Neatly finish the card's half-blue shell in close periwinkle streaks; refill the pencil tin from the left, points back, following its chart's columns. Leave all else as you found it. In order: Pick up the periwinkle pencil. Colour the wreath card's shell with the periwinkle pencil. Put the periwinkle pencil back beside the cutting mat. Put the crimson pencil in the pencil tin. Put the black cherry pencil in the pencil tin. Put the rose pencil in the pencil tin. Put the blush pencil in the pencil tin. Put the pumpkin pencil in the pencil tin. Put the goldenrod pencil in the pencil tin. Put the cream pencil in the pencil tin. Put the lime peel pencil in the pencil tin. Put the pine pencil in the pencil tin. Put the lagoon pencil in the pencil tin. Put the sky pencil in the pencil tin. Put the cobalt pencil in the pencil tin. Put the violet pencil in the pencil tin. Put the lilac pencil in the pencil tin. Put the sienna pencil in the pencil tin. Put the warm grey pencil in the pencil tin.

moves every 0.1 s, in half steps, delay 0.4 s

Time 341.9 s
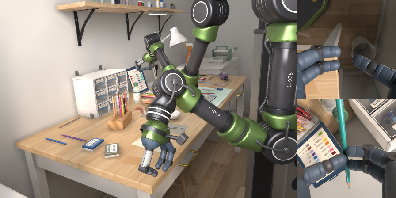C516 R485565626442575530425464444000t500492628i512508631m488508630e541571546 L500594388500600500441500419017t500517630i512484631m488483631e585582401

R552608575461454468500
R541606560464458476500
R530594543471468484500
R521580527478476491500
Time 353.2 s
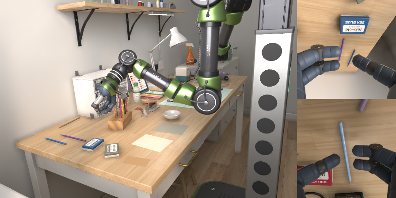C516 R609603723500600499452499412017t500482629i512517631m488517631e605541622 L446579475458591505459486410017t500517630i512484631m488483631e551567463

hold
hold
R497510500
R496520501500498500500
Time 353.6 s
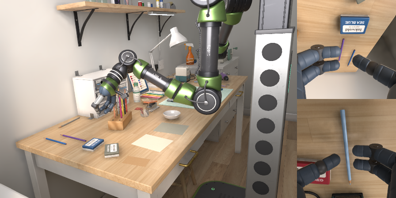C516 R607605725500600500454500411017t500482629i512517631m488517631e604540623 L446579475458591505459486410017t500517630i512484631m488483631e551567463

R494530503
R496530501
R497526500
R499520499
hold
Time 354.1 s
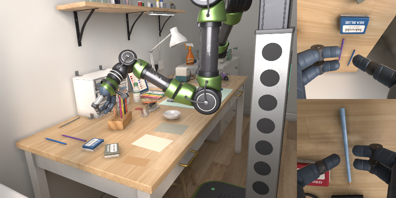C516 R607608725500600500454500411017t500482629i512517631m488517631e604539624 L446579475458591505459486410017t500517630i512484631m488483631e551567463

R501504499
R501500499
hold
hold
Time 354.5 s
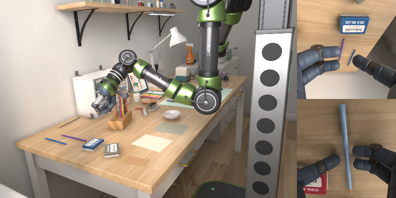C516 R606612725500600499455500411017t500482629i512517631m488517631e603538626 L446579475458591505459486410017t500517630i512484631m488483631e551567463

Rt500504500i500496500m500496500
Rt500505500i500495500m500495500
Rt500505500i500495500m500495500
Rt500505500i500495500m500495500
Rt500505500i500495500m500495500
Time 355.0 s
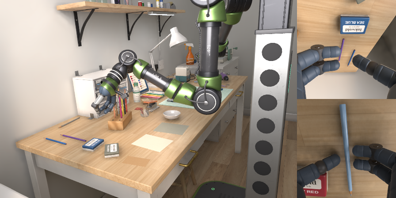C516 R606612726500600500455500411016t500483629i512516631m488516630e603537626 L446579475458591505459486410017t500517630i512484631m488483631e551567463

Rt500505500i500495500m500495500
Rt500505500i500495500m500495500
Rt500502499i500498499m500498499
Rt500507495i500494496m500494496
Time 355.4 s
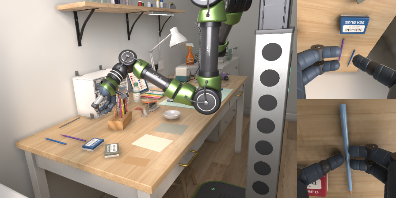C516 R606612726500600500455500411003t500490629i512510631m488510631e603537626 L446579475458591505459486410017t500517630i512484631m488483631e551567463

Rt500511491i500490493m500490493
Rt500512491i500490493
R500500497t500513491i500488493m500489493
R500502497t500514490
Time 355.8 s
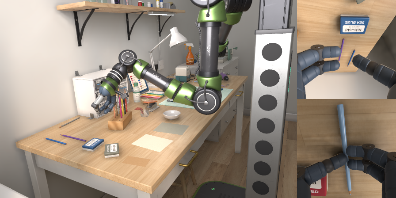C516 R606612726500600500455500411000t500492629i512508631m488508631e603537626 L446579475458591505459486410017t500517630i512484631m488483631e551567463

Ri500488492m500488492
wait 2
R500498497
R500494497
R500490497
R500482497
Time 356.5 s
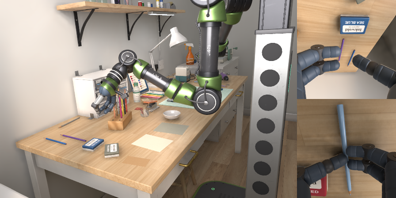C516 R606612726500600500455500411000t500493629i512508631m488508631e603537626 L446579475458591505459486410017t500517630i512484631m488483631e551567463

R500472497
R502466496
R500468492
R496474482501500501500
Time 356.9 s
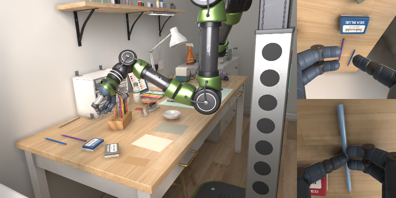C516 R606612726500600500455500411000t500493629i512508631m488508631e603538625 L446579475458591505459486410017t500517630i512484631m488483631e551567463

R483480459503500500500
R468484434507500499500
R444486407517500498500
R426484388526502498500
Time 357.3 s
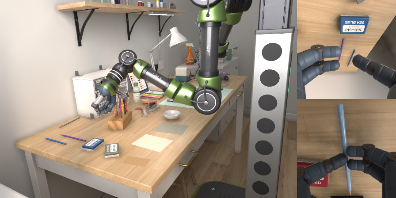C516 R606607725500600500455500411000t500493629i512508631m488508631e604540623 L446579475458591505459486410017t500517630i512484631m488483631e551567463

R408480377532502502500
R397476374535502505500
R386474377531500509500
R376474381525500515500
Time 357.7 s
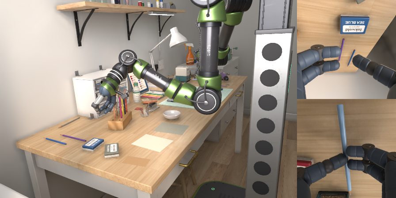C516 R599605712501600508454507411000t500493629i512508631m488508631e601553606 L446579475458591505459486410017t500517630i512484631m488483631e551567463

R368476388514498520500
R364478395502498523500
R361482403489496524500
R357486410477496522500
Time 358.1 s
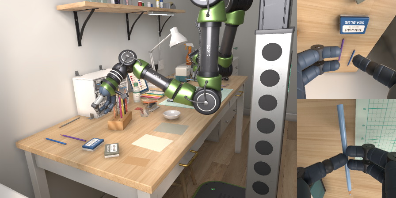C516 R581600692497597526453522414000t500493629i512508631m488508631e600563582 L446579475458591505459486410017t500517630i512484631m488483631e551567463

R352492417466496519500
R349496423456496517500
R346504428449496510500
R346510434445498506500
